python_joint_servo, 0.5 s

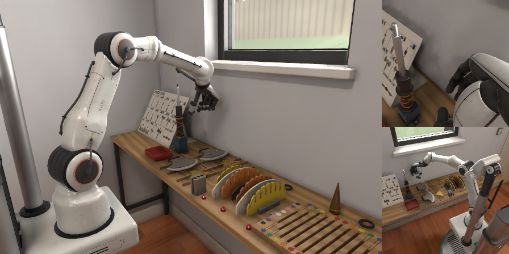R joints -16 23 85 22 49 -34, 685 322 220, -18 33 -93, 91 42 -2, 19, tips 24 38 154, 24 96 156, 9 62 105, -14 57 93, -30 56 84. Torso joints 369. Base. Camera -49 -785 555, 51 81 -29, 84 -55 -4
arm.servo_j([-0.284, 0.410, 1.475, 0.382, 0.857, -0.588])
arm.gripper.move(0.019)
arm.move_thumb(0.024, 0.038, 0.154)
arm.move_index(0.024, 0.096, 0.156)
arm.move_middle(0.009, 0.062, 0.105)
arm.move_ring(-0.014, 0.057, 0.093)
arm.move_little(-0.030, 0.056, 0.084)
torso.move(0.369)
base.move(0.000, 0.000, 0.000)

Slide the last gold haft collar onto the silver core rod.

arm.servo_j([-0.216, 0.339, 1.671, 0.144, 0.640, -0.312])
arm.gripper.move(0.012)
arm.move_thumb(0.025, 0.043, 0.153)
arm.move_index(0.025, 0.090, 0.154)
arm.move_middle(0.009, 0.062, 0.102)
arm.move_ring(-0.014, 0.058, 0.090)
arm.move_little(-0.030, 0.056, 0.082)
